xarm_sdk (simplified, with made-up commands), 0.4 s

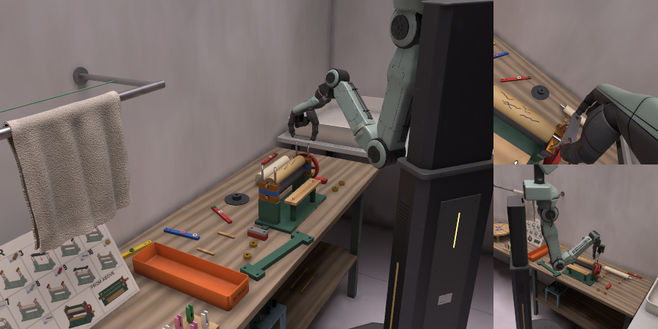R 523 137 266, 1 0 -100, 77 64 1, 44, tips 20 13 149, 19 99 150, 8 53 77, -14 50 68. Base. Camera -1041 852 866, 88 -27 -39, -31 -95 -3
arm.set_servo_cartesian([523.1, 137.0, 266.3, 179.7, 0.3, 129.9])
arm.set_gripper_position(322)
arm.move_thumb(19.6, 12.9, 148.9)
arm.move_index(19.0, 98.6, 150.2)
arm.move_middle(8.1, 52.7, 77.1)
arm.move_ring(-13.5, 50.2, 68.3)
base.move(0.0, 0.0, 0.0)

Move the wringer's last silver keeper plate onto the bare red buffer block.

arm.set_servo_cartesian([557.2, 92.3, 267.8, 179.8, 0.2, 130.0])
arm.set_gripper_position(215)
arm.move_thumb(20.3, 25.8, 147.9)
arm.move_index(20.3, 84.2, 149.1)
arm.move_middle(8.1, 53.6, 75.3)
arm.move_ring(-13.5, 52.1, 67.6)
base.move(0.1, 0.0, 0.0)
